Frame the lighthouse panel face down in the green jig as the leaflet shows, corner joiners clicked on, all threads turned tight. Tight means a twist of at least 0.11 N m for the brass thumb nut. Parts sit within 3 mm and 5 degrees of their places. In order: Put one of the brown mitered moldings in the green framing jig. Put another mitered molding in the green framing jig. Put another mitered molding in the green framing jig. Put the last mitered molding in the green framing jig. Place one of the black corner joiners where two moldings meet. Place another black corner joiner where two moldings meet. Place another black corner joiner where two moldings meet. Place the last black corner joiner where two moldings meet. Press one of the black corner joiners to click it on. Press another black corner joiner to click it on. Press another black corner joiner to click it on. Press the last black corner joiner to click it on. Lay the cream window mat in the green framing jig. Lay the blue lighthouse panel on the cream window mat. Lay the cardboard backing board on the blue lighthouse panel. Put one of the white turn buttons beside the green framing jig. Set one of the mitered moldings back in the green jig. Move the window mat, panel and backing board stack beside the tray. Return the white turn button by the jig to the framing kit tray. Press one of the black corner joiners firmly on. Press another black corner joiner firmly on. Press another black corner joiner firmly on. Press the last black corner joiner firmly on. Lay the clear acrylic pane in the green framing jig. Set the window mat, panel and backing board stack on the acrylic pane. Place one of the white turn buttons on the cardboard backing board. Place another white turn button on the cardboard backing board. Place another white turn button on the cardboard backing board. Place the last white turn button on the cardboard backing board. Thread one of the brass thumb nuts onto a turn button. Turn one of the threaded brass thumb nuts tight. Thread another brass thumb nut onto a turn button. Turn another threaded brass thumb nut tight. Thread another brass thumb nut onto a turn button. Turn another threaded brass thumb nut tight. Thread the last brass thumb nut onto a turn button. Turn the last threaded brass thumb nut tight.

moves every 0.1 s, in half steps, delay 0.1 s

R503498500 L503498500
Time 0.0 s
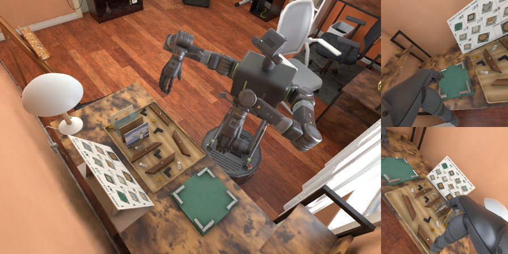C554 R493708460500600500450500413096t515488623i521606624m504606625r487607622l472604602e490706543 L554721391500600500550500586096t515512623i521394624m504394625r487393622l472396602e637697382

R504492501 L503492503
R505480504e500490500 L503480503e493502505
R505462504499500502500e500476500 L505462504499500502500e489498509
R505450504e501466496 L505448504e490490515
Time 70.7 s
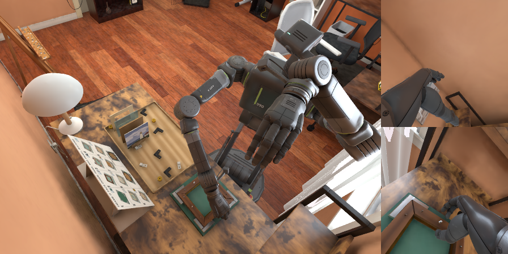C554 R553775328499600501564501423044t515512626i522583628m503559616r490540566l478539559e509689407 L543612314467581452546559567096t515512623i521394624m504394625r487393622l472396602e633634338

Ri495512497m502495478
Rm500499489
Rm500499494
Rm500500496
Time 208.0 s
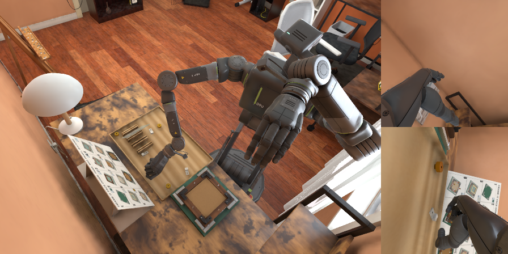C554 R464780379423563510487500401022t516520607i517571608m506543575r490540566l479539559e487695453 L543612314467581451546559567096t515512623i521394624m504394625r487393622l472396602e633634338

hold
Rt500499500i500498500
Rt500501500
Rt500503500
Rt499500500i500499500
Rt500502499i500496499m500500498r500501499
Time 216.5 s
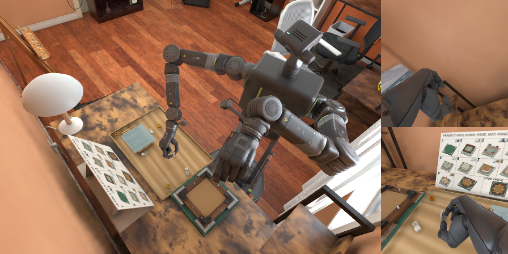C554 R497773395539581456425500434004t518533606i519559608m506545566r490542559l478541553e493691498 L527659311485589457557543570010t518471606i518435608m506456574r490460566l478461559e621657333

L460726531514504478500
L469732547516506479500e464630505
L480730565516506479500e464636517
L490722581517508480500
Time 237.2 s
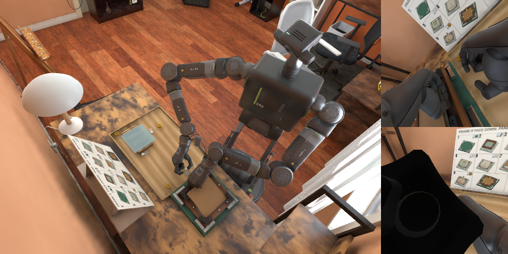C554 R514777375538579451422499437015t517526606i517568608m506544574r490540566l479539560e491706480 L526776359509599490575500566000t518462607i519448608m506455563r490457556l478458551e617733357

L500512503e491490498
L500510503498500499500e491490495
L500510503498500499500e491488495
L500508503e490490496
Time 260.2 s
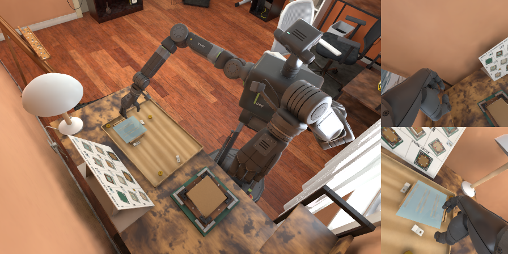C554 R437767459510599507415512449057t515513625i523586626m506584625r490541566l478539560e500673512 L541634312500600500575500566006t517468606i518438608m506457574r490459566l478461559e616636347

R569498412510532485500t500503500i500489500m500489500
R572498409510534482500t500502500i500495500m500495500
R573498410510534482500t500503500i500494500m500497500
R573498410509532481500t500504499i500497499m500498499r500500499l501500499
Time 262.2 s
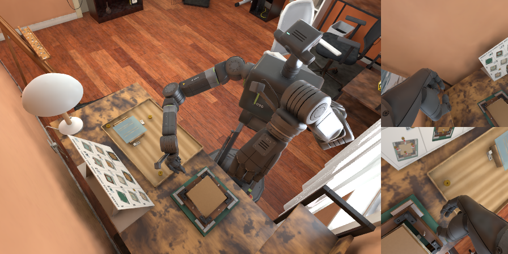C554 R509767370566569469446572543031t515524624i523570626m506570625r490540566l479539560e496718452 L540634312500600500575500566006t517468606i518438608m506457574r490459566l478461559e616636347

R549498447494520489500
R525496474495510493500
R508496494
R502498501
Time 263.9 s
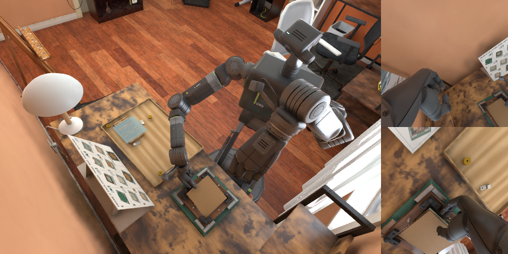C554 R522771354567560455460579546032t515524624i523570626m506573625r490540566l479539560e503725442 L540634313500600500575500566006t517468606i518438608m506457574r490459566l478461559e615636347

R528496477483500486500m501494500
R515494489482500484500
R506490500479500484500
R502490504479500484500
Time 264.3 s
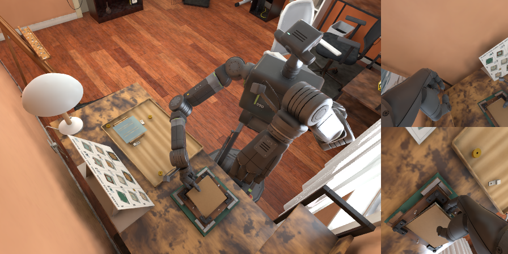C554 R527770350572549450467587538030t515524624i523570626m507569626r490540566l479539560e504728444 L541635311500600500575500566006t517468606i518438608m506457574r490459566l478461559e616636347

R500490503486500488500
R502494501494500495500m500500499
hold
Rm499500499
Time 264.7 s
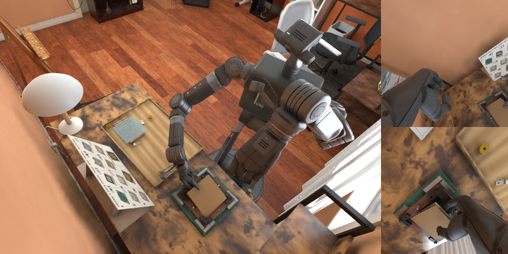C554 R527769351575540447473591530030t515524624i523570626m507569625r490540566l479539560e504729447 L540634312500600500575500566006t517468606i518438608m506457574r490459566l478461559e616636347

hold
hold
Rm500500501
R503498503
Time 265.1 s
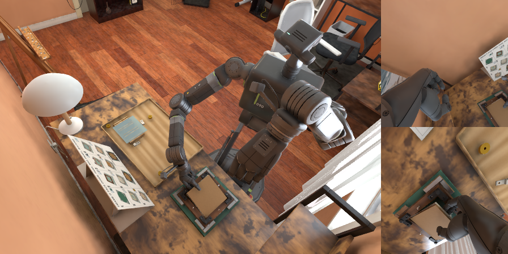C554 R527769350575540447473591530030t515524624i523570626m506569625r490540566l479539560e504729447 L540634312500600500575500566006t517468606i518438608m506457574r490459566l478461559e615636347

R503498503i500499499
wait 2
Ri500499500
R502498501t500505500i500501500m500494499
hold
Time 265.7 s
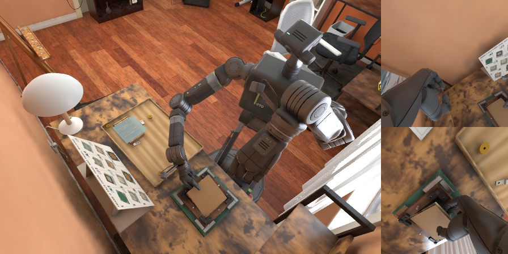C554 R527769351575540447473591530030t515524624i524570625m506569626r490540566l479539560e504729448 L540634312500600500575500566006t517468606i518438608m506457574r490459566l478461559e615636347

Rt500505500m500499500
Rt500505500
Rt500504500i500501500
Rt500505500
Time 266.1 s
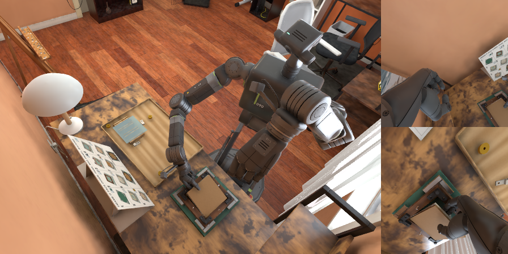C554 R527769351575540447473591530024t515530625i524571625m506567626r490540566l479539560e504729448 L540634312500600500575500566006t517468606i518438608m506457574r490459566l478461559e615636347

Rt500505500
Rt500504500
Rt500504500
Rt500504500
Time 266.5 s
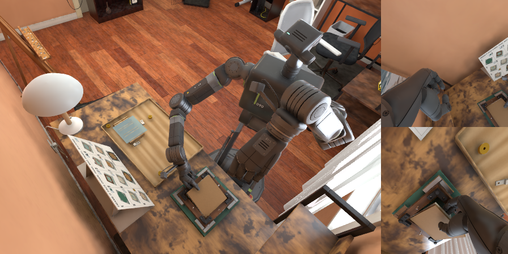C554 R527769351575540447473591530019t515536625i524572625m506568626r490540566l479539560e504729448 L540634312500600500575500566006t517468606i518438608m506457574r490459566l478461559e615636347

Rt500504500
Rt500505499i500501500
Rt500503499i500499500m500497499
Rt501511495i499494499m500492497r500500498l500500498
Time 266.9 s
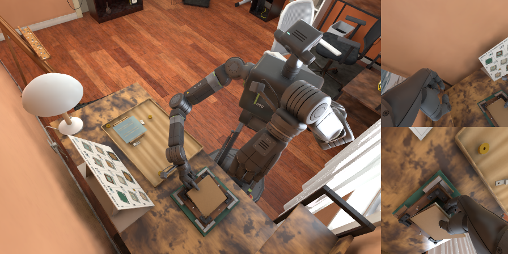C554 R527769351575540447473591530013t515542624i524572625m506568626r490540566l479539560e504729448 L540634312500600500575500566006t517468606i518438608m506457574r490459566l478461559e615636347

Rt503521490i499488498m500487495r500500497l500500497
Rt504527485i499485496m499484493r500500497
Rt504525487i499489497r500500497l501500497
Rt503525487i499489497m499483493r500500497
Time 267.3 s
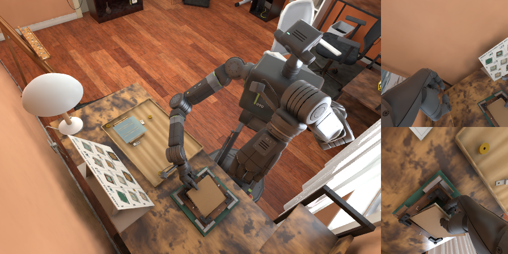C554 R527769351575540447473591530005t516546622i523566624m506566625r490540563l479540557e504729448 L540634312500600500575500566006t517468606i518438608m506457574r490459566l478461559e615636347

Rr500500497l501500498
Rr500500497l500500498
Ri498488496l500500498
Rr500501497l500500498
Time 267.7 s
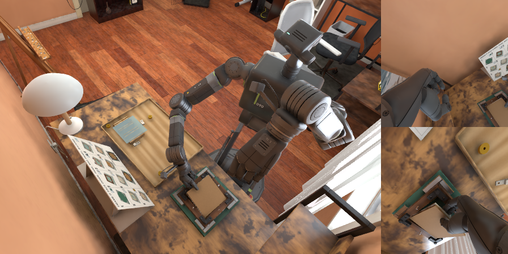C554 R527769351575540447473591530004t515546622i524566625m506566625r490540560l479540554e504729448 L540634312500600500575500566006t517468606i518438608m506457574r490459566l478461559e615636347

Rl500501498
hold
Rt504524487r499501499l500501499
Rl500501499
Rr500501499
Rr500501499
Rt503524487r500502499
hold
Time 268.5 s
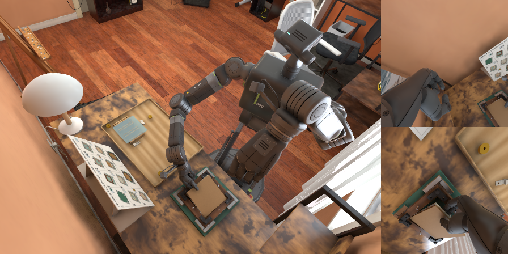C554 R527769351575540447473591530004t515546622i523566624m506565625r490543556l478542551e504729448 L540634312500600500575500566006t517468606i518438608m506457574r490459566l478461559e615636347

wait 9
Rm500483492
hold
hold
hold
hold
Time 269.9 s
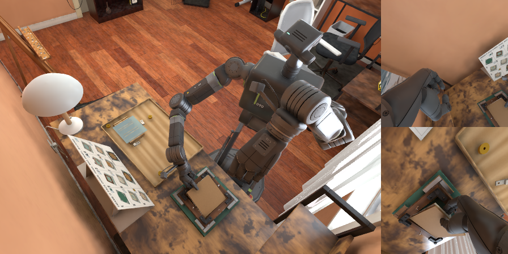C554 R527769351575540447473591530004t516546622i523566624m507565625r490543556l478542551e504729448 L540634312500600500575500566006t517468606i518438608m506457574r490459566l478461559e615636347

hold
Rt503523487
Rm498483492
hold
hold
hold
hold
hold
Rt503523488
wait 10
Ri499489496
hold
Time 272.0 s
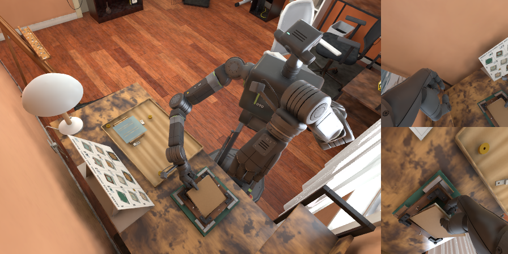C554 R527769351575540447473591530005t515546622i523566624m506565625r490543556l478542551e504729448 L540634312500600500575500566006t517468606i518438608m506457574r490459566l478461559e615636347

hold
hold
Ri499489497
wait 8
Rt502523488
hold
hold
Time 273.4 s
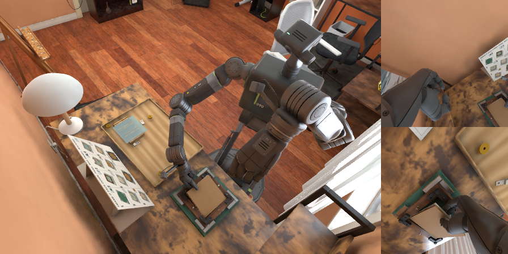C554 R527769351575540447473591530005t515546622i523566624m506565625r490543556l478542551e504729448 L540634312500600500575500566006t517468606i518438608m506457574r490459566l478461559e615636347

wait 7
R502488501
R502480501
R502474501
R502476501
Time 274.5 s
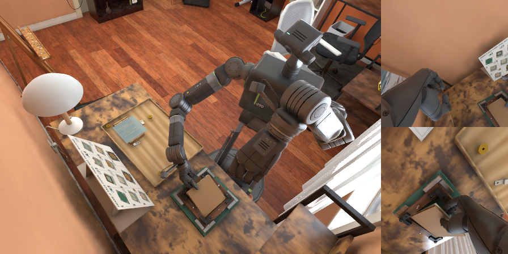C554 R527767351575540447473591530005t515546622i523566624m506565625r490543556l478542551e504729448 L540634312500600500575500566006t517468606i518438608m506457574r490459566l478461559e615636347

R502474501t503523488
R503474500m499484493
R503474500e491488498
R502478501t502523488
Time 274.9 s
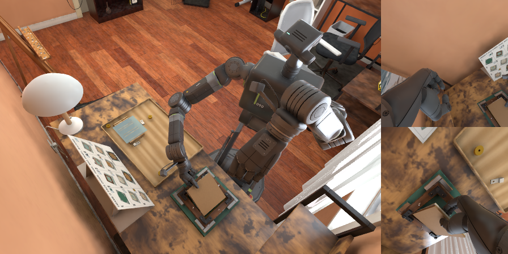C554 R526763351574540447473591530005t516545623i523566624m506564624r490543556l478542551e503728448 L540634312500600500575500566006t517468606i518438608m506457574r490459566l478461559e615636347

R502484501
hold
Ri499488496
hold
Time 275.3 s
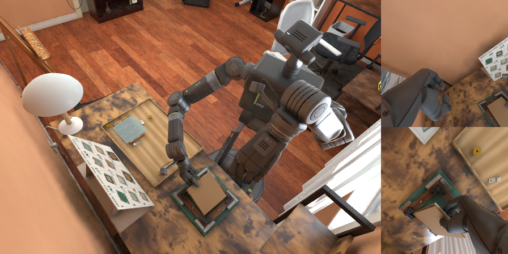C554 R526760351575540447473591530005t516545623i523566624m506564624r490543556l478542551e502726447 L540634312500600500575500566006t517468606i518438608m506457574r490459566l478461559e615636347

hold
Ri499489497
hold
Rt501523488
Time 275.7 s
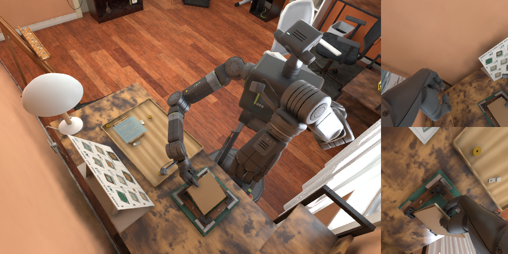C554 R526760351575540447473591530005t516545623i523565624m506564624r490543556l478542551e502726447 L540634312500600500575500566006t517468606i518438608m506457574r490459566l478461559e615636347

Ri499489496
hold
hold
Ri499489497
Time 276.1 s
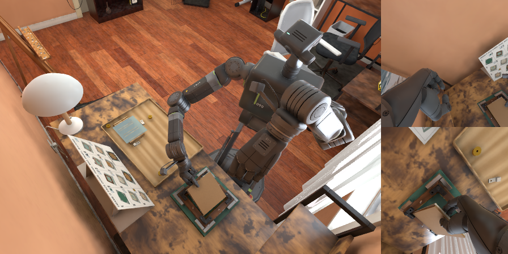C554 R526760351575540447473591530005t516545623i523565624m506564624r490543556l478542551e502726447 L540634312500600500575500566006t517468606i518438608m506457574r490459566l478461559e615636347

Rm499485494
hold
hold
hold
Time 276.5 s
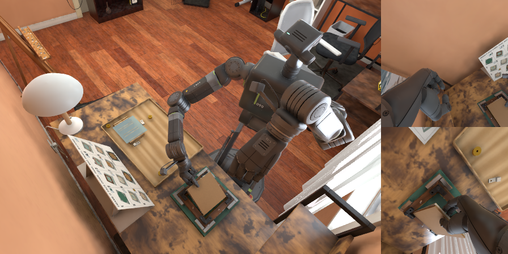C554 R526760351575540447473591530005t516545623i523566624m505564624r490543556l478542551e502726447 L540634312500600500575500566006t517468606i518438608m506457574r490459566l478461559e615636347

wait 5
Rt501523488
hold
hold
hold
Rt500523488
hold
hold
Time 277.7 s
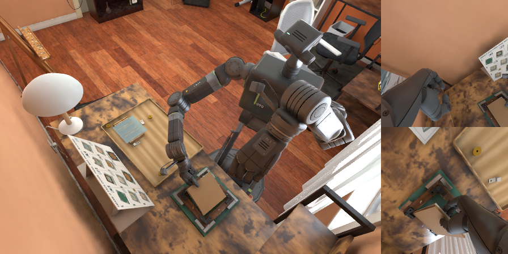C554 R526760351575540447473591530005t515545623i523565624m505564624r490543556l478542551e502726447 L540634312500600500575500566006t517468606i518438608m506457574r490459566l478461559e615636347

hold
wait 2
R502484501499498502500
R502472501497496503500
R499464502496494505500
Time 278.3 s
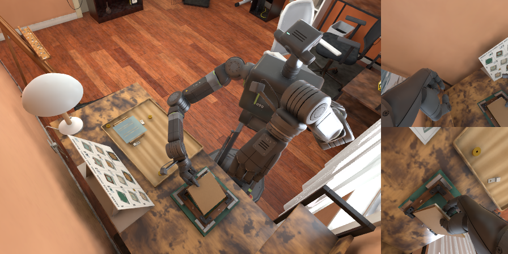C554 R526758351575540447472591529005t515545623i523565624m505564625r490543556l478542551e501725447 L540634312500600500575500566006t517468606i518438608m506457574r490459566l478461559e615636347

R495466506496494505500
R487470515
R478478528499496502500
R469486539499498502500
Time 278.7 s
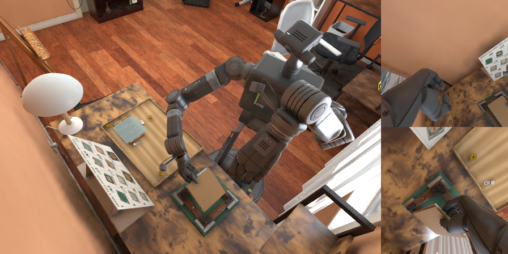C554 R523752354575541449469591527005t515545623i523565624m505564625r490543556l478542551e499723450 L540634312500600500575500566006t517468606i518438608m506457574r490459566l478461559e615636347

R465492544
R463496545497500500500
R462498547
R462496547
